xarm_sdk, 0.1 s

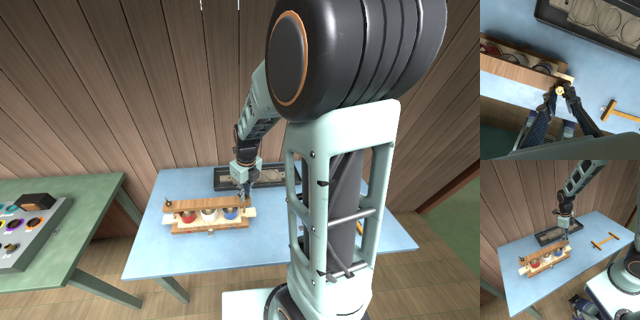R 407 75 167, 0 0 -100, 58 -82 0, 18. Base. Camera 2 128 718, 74 -6 -67, -8 -100 0
arm.set_servo_cartesian([407.4, 75.4, 167.2, 179.8, -0.1, 35.2])
arm.set_gripper_position(111)
base.move(0.0, 0.0, 0.0)

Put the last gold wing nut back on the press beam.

arm.set_servo_cartesian([407.5, 76.4, 163.2, 179.8, 0.0, 12.5])
arm.set_gripper_position(7)
base.move(-0.1, 0.1, 0.0)
